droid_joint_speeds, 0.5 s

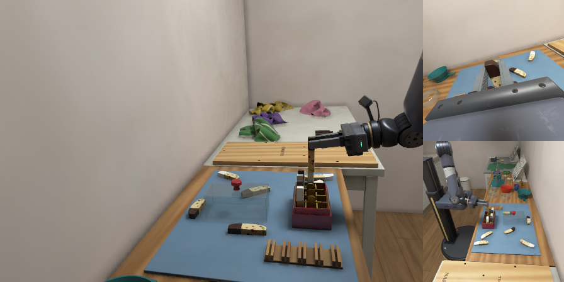R joints 62 40 118 108 74 20, 426 -253 204, 99 10 -14, 10 -99 2, 26. Torso joints 505. Base. Camera 360 604 463, 37 -89 -27, -93 -36 -8

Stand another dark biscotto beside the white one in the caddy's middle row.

[0.01, 0.15, -0.03, 0.02, 0.04, -0.10, 0.78, 0.000, 0.000, 0.000, 0.000]
